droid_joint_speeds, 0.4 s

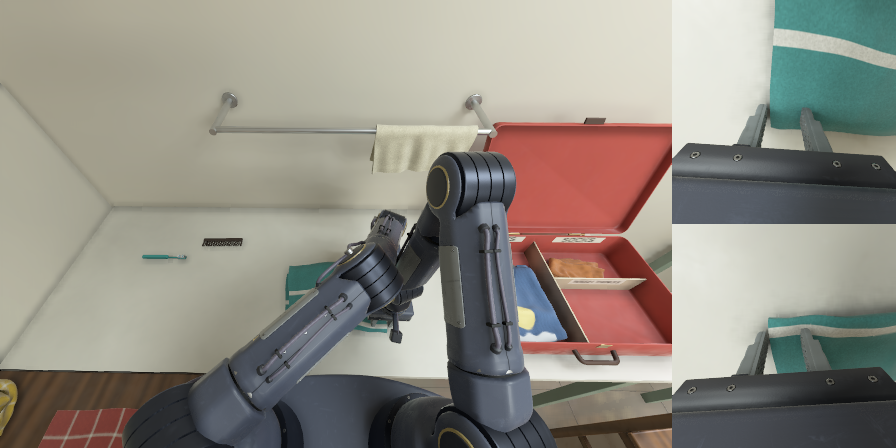R joints -17 59 -17 123 -17 1 25, 349 -132 21, 0 9 -100, 0 100 9, 38. L joints -49 97 -46 48 34 60 23, 529 -128 21, 0 9 -100, 0 100 9, 39. Torso joints 591. Base. Head 0 50. Camera 51 -1 821, 64 0 -77, 0 -100 0

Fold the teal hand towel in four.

[0.00, 0.02, 0.00, -0.01, 0.00, -0.01, 0.00, 0.65, 0.01, 0.01, 0.00, -0.01, 0.00, -0.01, 0.00, 0.65, 0.000, 0.000, 0.000, 0.000, 0.00, 0.00]
